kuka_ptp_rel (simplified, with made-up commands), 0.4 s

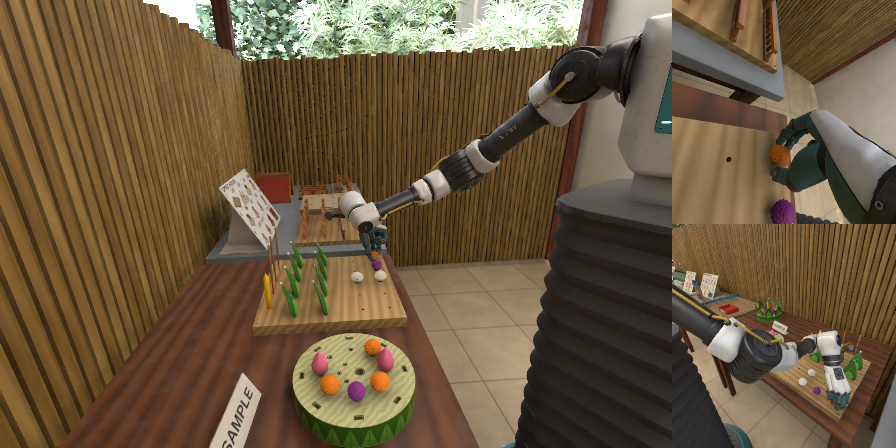R joints -2 49 63 30 -101 126, 168 -657 25, -9 15 -98, -86 -51 1, 28, tips 15 25 124, 24 68 125, 6 69 125, -10 41 65, -21 39 58. Torso joints 448. Base. Camera 788 150 493, -48 -81 -33, -85 52 -4

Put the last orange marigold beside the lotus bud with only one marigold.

PTP_REL {A1 -3.43, A2 3.52, A3 5.69, A4 4.88, A5 -2.49, A6 2.76}
GRIP(13.3)
SET_thumb({thumb_x 0.1, thumb_y -0.4, thumb_z -0.3})
SET_index({index_x -0.4, index_y -1.3, index_z -0.2})
SET_ring({ring_x 0.0, ring_y 0.0, ring_z -2.4})
SET_little({little_x 0.7, little_y 0.5, little_z -2.5})
